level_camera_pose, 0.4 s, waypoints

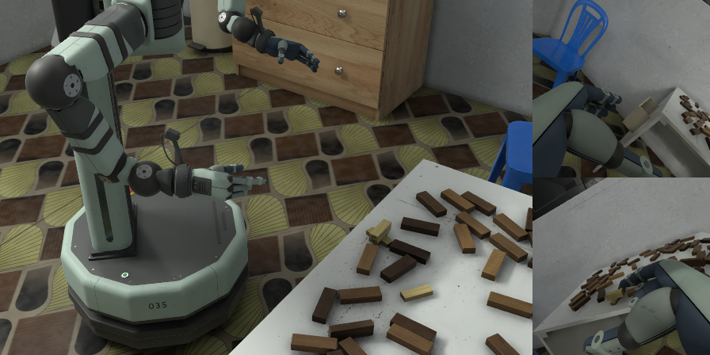R -37 755 1097, 81 21 55, 59 -17 -79, 48, tips 13 -2 105, 13 81 105, 5 37 63, -8 33 56. L 78 757 1611, 27 14 -95, -94 -18 -29, 81, tips 13 10 103, 18 -89 104, 3 -89 105, -11 -90 102. Camera 875, 0 57 82, 100 1 0
R491689524581521555559483421048t500500500i500500500m500500500r500500500 L519689653527514405406482471081t500500500i500500500m500500500r500500500

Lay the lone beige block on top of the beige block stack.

R506689509582535546553488416033t500510500i500491500 L520689653
